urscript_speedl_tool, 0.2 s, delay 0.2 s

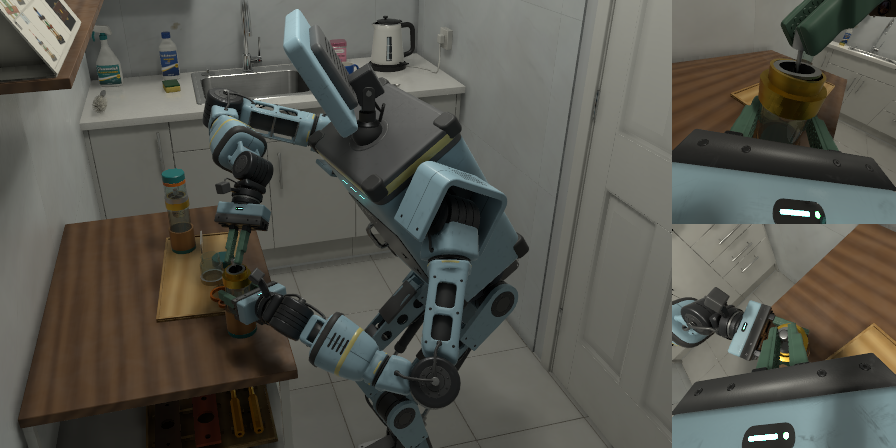R -238 744 1240, -18 70 -69, -95 6 31, 13. L -243 832 1247, -65 15 74, 75 1 66, 58. Base. Camera 939, -1 47 88, 100 2 0

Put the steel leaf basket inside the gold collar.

speedl(in_tool([-0.019, -0.005, 0.016, -0.07, 0.05, -0.07]), a=5) # right
rq_move(236) # right
speedl(in_tool([0.000, 0.000, 0.000, 0.00, 0.00, 0.00]), a=5) # left
rq_move(146) # left
set_base([0.000, 0.000, 0.00])
